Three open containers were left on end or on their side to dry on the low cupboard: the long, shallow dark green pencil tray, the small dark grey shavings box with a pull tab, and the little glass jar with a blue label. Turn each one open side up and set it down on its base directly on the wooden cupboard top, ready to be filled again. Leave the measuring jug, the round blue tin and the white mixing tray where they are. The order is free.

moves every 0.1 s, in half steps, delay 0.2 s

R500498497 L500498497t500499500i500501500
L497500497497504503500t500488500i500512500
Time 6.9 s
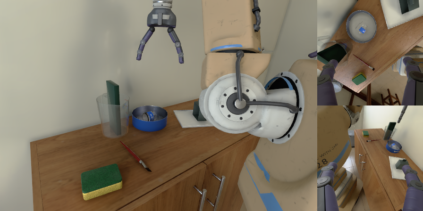C524 R629516372413548486478488597126t500426646i500574647e721512343 L502523400500600500599500484126t500575646i500426647e528462348

L490504499495508506500i500512500
L480508502491512513500t500489500i500511500
L472512502487518518500t500493500i500504500e515514529
L466514505483522520500i500504500e517518533
L464514506480524520500t500502501i500507501e514522539
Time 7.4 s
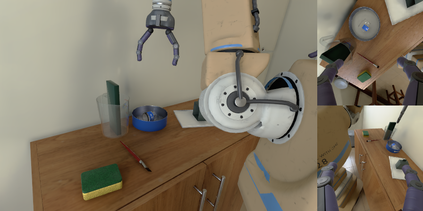C524 R629516372413548486478488597126t500426646i500574647e721512343 L499525400493600495597506476106t500562646i500439647e529464350

L462514507479524522500t500490502i500526501e514530546
L462514507480524520500t500499500i500503500e512534547
L462514507479524519500t500485500i500519499e514534546
L464514506476522519500t500504498i500488498e514536546
L464514506476522519500
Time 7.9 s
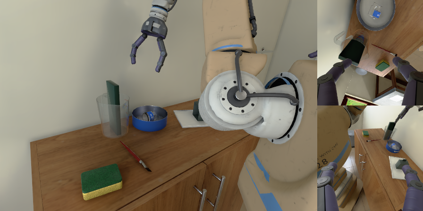C524 R629516372413548486478488597126t500426646i500574647e721512343 L487529402471593478586515451084t500553648i500453648e533472363

L464516506477522517500
L466518503476520516500e516546540
L466520500473520516500i500497500e519548540
L469520500471520515500
L473522498471518515500
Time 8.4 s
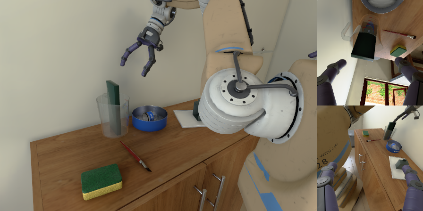C524 R629516372413548486478488597126t500426646i500574647e721512343 L477534403452581465572513432098t500558646i500443646e537483374

L475524495473516513500e527558533
L480524493474516512500
L487518491481512510500
L491514492486508507500
L495508493492504503500
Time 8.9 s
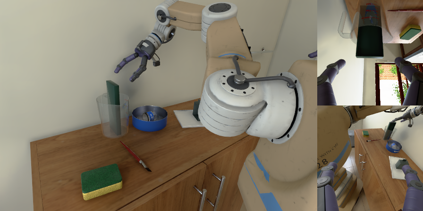C524 R629516372413548486478488597126t500426646i500574647e721512343 L471540403438565455560502420099t500558646i500442647e543497382

hold
hold
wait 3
L498496493
hold
hold
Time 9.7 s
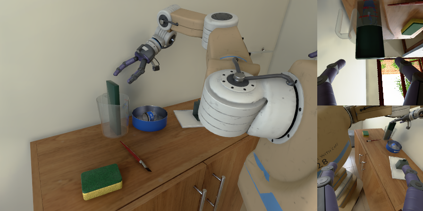C524 R629516372413548486478488597126t500426646i500574647e721512343 L470541402437562454559500419099t500558646i500442647e544500383

hold
L492514491
L485528484t500494500i500505500
L479538482499500502500
L477542481i500505500
L479538482i500505500
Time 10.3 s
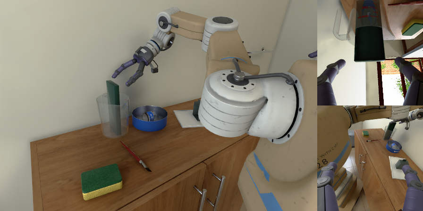C524 R629516372413548486478488597126t500426646i500574647e721512343 L468545400437562454559500419094t500555646i500444647e546506385

L483530483i500505500
L488520487t500499500i500505500
L492512491t500498500i500505500
L495504493t500497500i500505500
Lt500496500i500505500
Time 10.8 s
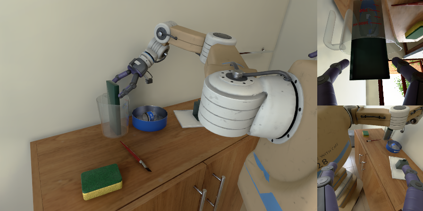C524 R629516372413548486478488597126t500426646i500574647e721512343 L463554397436561453559500419085t500552646i500451646e546513387

Lt500496500i500505500
Lt500497500i500505500
Lt500497500i500505500
Lt500502500i500500501
Lt500495500i500509499
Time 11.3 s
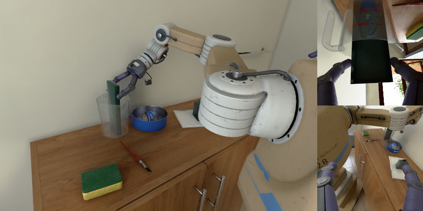C524 R629516372413548486478488597126t500426646i500574647e721512343 L463555397436561453559500419074t500548646i500457647e546514387

Lt500488499i500519497
L500496497t500482499i500527495
L500480497t500483498i500525495
L501460496t500480498i500527495
L501436496
L500420497
L500406497e483426477
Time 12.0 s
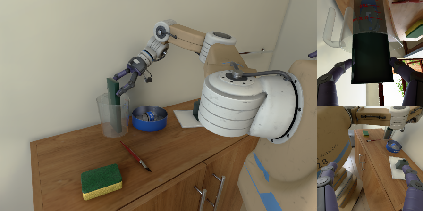C524 R629516372413548486478488597126t500426646i500574647e721512343 L463549397436561453559500419069t500546646i500460646e545509386

L500402494e478420471
L501402496e469426468
L500410497
L498428496
L498448496
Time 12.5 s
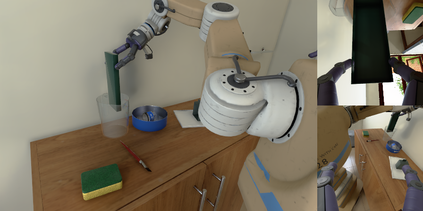C524 R629516372413548486478488597126t500426646i500574647e721512343 L463524397436562454559500419069t500545646i500460646e539489378

L501474496
hold
hold
hold
L496492489509498502500
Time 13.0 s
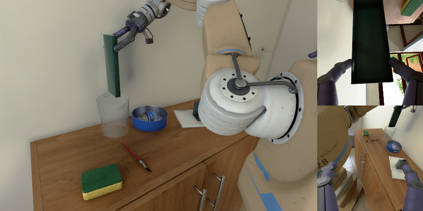C524 R629516372413548486478488597126t500426646i500574647e721512343 L463515397436561453559500419069t500545646i500460646e536485375

L492486482517496504500
L491482474525494505500
L488480468529492506500
L486480464535490509500
L484482463536488507500
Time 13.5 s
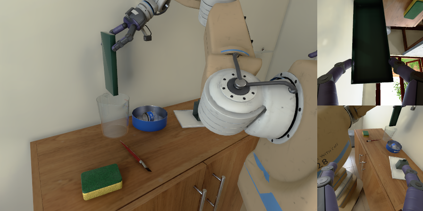C524 R629516372413548486478488597126t500426646i500574647e721512343 L461513393436565460561513422069t500545646i500460646e540484374

L484486460537488506500
L483492459536488504500
L483496459534488503500
L481500460534488503500
L483504459536486501500
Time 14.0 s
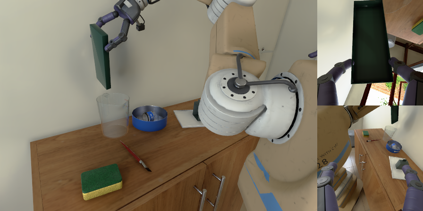C524 R629516372413548486478488597126t500426646i500574647e721512343 L457510384435572476568540438069t500545646i500460646e546484373

L484508460534486500500
L481512460535486499500
L481518458535486499500
L483522459535486496500e495484488
L483526462534484495500e490480487
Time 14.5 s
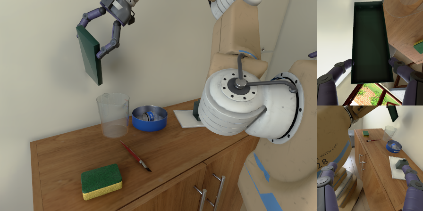C524 R629516372413548486478488597126t500426646i500574647e721512343 L452513374437577493574557464069t500545646i500460646e546481371

L483530462534484495500
L483536462534486495500
L484540463533486492500
L484542463532484490500
L484548463533484489500
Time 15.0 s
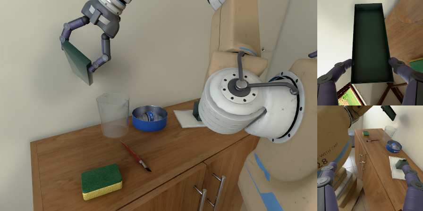C524 R629516372413548486478488597126t500426646i500574647e721512343 L448521365440579509579561491069t500545646i500460646e543477368

L485552466533486489500
L485556469532486488500
L486562470533484486500
L488568471533484486500
L488572471531486485500e416486457
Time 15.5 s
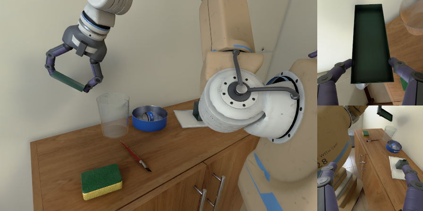C524 R629516372413548486478488597126t500426646i500574647e721512343 L443537356446580527584549523069t500545646i500460646e526470360

L489576472530486483500e404498455
L491578477528486482500e394518464
L491580479528486482500e389530460
L493582481528486482500
L496582483526488482500
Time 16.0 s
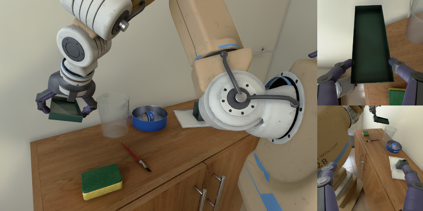C524 R629515372413548486478488597126t500426646i500574647e721512343 L440558350453578543585526546069t500545646i500460646e498472348

L498578487523490483500
L499572492519492487500e422564468
L499566492513494490500e435570481
L500556494507496495500
L501548496
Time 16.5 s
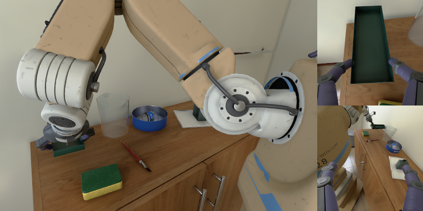C524 R629516372413548486478488597126t500426646i500574647e721512343 L439580348460574554582503557069t500545646i500460646e475487336

L503540497e474542499
L503532497500500500500e481538510
L500522497e488528505
L500514497
hold
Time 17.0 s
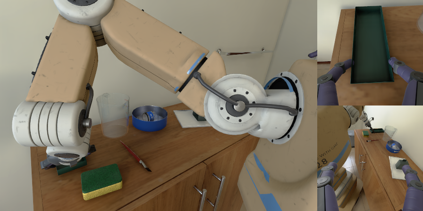C524 R629516372413548486478488597126t500426646i500574647e721512343 L439593347460573555581500558069t500545646i500460646e468498335

L503502497t500486499i500521497
Lt500495500i500507500
Lt500501500i500499500
Lt500503500i500497500
Lt500505500i500495500
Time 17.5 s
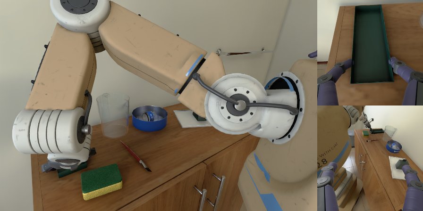C524 R629516372413548486478488597126t500426646i500574647e721512343 L439594347460573556581500558071t500547646i500459646e468498335

Lt500510500i500486500
Lt500510500i500484500
Lt500509500i500483500
Lt500501500i500486500
Lt500496500i500490499
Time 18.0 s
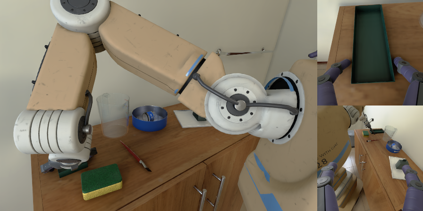C524 R629516372413548486478488597126t500426646i500574647e721512343 L439594347460573555581501558094t500558646i500448647e468498335

Lt500495500i500495499
Lt500490500i500507501
Lt500484500i500520501
Lt500478500i500531500
Li500528500
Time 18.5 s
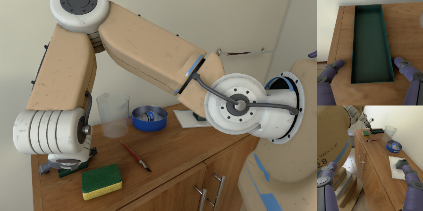C524 R629516372413548486478488597126t500426646i500574647e721512343 L439594347460573556581500558091t500551646i500444647e468498335

Lt500490500i500520499
L503498497t500493499i500509499
L506482490t500498500i500503500
L510460482500498500500t500501500i500498500
L505438478497492500500t500505501i500497500
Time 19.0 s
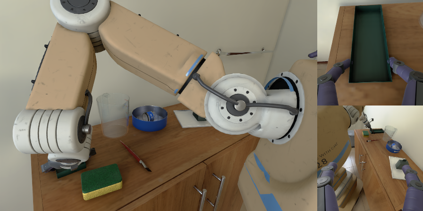C524 R629516372413548486478488597126t500426646i500574647e721512343 L439593347460573555581500558071t500543646i500456647e468498335

L494426479493486499500t500506501i500495500e550432527
L477424493489478501500t500514500i500486499e575424548
L462422510486470504500t500503500i500501500e596436582
L463420531486466507500t500496499
L473418548487466510500t500486499i500517499
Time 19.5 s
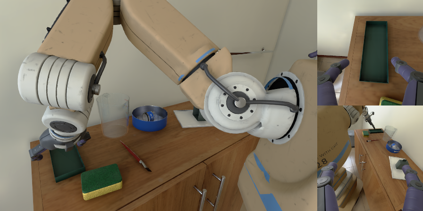C524 R629516372413548486478488597126t500426646i500574647e721512343 L435574344451576542571506570092t500555647i500447647e484482346

L487420565488466508500t500494499i500504499
L498426580491464508500t500496500i500505500
L511436588494462508500t500491499i500513499
L524448589496462505500t500504500i500501500
L536460584499462502500t500503500i500495500
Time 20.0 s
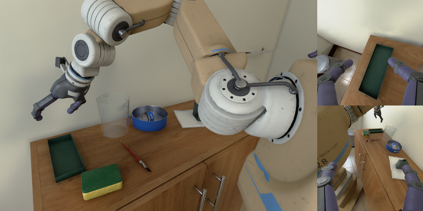C524 R629516372413548486478488597126t500426646i500574647e721512343 L431557360438576519547518586069t500544646i500458646e513484372

L540470573498462499500t500506500e587536519
L545480565500462497500e563524506
L547484559500462494500e544512501
L554488554500462494500
L556492548497462495500i500499500
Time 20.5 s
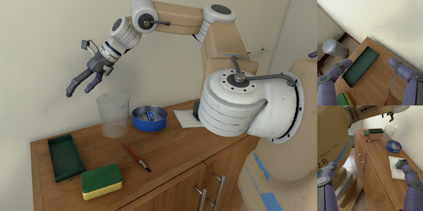C524 R629516372413548486478488597126t500426646i500574647e721512343 L442548382437577491512520597073t500546646i500456647e542496382

L561494549495462496500
L565496550496462499500
L572500551496464505500
L578508553496464507500
L583518557498468511500
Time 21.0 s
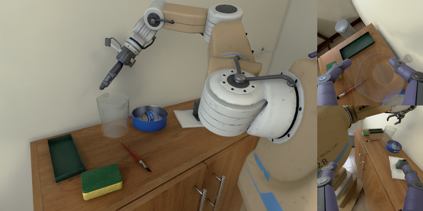C524 R629516372413548486478488597126t500426646i500574647e721512343 L460548396444576467478524594074t500546646i500455647e545495381

L583528560501472514500
L581540556504476517500
L579550552508478518500
L579558544511482518500
L578564538514486515500
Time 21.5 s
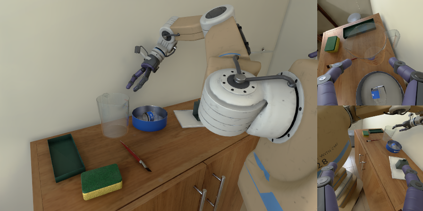C524 R629516372413548486478488597126t500426646i500574647e721512343 L481556412443569455452518586074t500546646i500455647e543499383

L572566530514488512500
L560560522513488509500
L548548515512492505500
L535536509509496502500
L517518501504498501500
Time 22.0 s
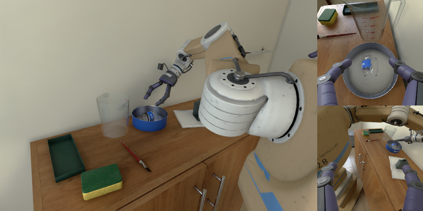C524 R630516372413548486478488597126t500426646i500574647e721512343 L499573421441567455441502581074t500546646i500455647e548509386

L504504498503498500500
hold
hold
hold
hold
